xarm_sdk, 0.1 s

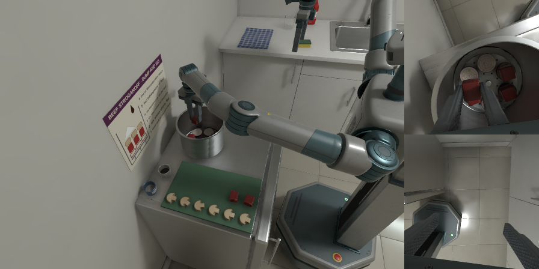R 450 -355 342, 0 0 -100, 0 -100 0, 128. L 787 152 135, 0 0 -100, -100 6 0, 34. Base. Camera 283 869 939, 38 -57 -73, -88 -47 -9
right.set_servo_cartesian([450.4, -355.3, 342.5, -179.9, 0.1, -0.1])
right.set_gripper_position(850)
left.set_servo_cartesian([787.3, 152.1, 134.6, 179.7, 0.0, -93.3])
left.set_gripper_position(224)
base.move(0.0, 0.0, 0.0)

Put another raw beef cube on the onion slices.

right.set_servo_cartesian([450.3, -355.4, 342.5, -180.0, 0.0, -0.1])
left.set_servo_cartesian([790.4, 149.6, 76.6, 179.9, -0.1, -93.3])
left.set_gripper_position(210)
base.move(0.1, -0.1, 0.0)
